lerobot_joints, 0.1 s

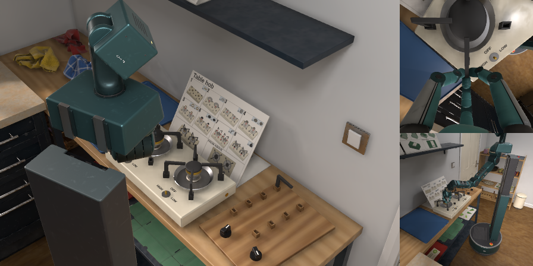R joints -47 47 59 -34 -81 -131, 522 371 171, 3 -6 -100, -100 9 -4, 4, tips 0 -10 152, 10 6 153, -9 5 151. Torso joints 793. Base. Camera -655 -604 1343, 68 38 -63, 49 -87 0
{"j1.pos": -47.0, "j2.pos": 47.0, "j3.pos": 58.9, "j4.pos": -34.3, "j5.pos": -80.8, "j6.pos": -131.4, "grip.pos": 3, "thumb_x.pos": 0.0, "thumb_y.pos": -9.6, "thumb_z.pos": 152.3, "index_x.pos": 10.1, "index_y.pos": 5.8, "index_z.pos": 152.7, "middle_x.pos": -8.8, "middle_y.pos": 5.1, "middle_z.pos": 151.5, "t1.pos": 793.2, "forward.pos": 0.0, "left.pos": 0.0, "turn_left.pos": 0.0}

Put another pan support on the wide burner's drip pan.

{"j1.pos": -47.5, "j2.pos": 48.6, "j3.pos": 54.2, "j4.pos": -35.3, "j5.pos": -80.1, "j6.pos": -129.9, "grip.pos": 3, "thumb_x.pos": 1.0, "thumb_y.pos": 8.4, "thumb_z.pos": 142.2, "index_x.pos": -10.9, "index_y.pos": -12.2, "index_z.pos": 136.6, "middle_x.pos": 7.2, "middle_y.pos": -3.9, "middle_z.pos": 141.5, "t1.pos": 793.2, "forward.pos": 0.0, "left.pos": 0.0, "turn_left.pos": 0.0}
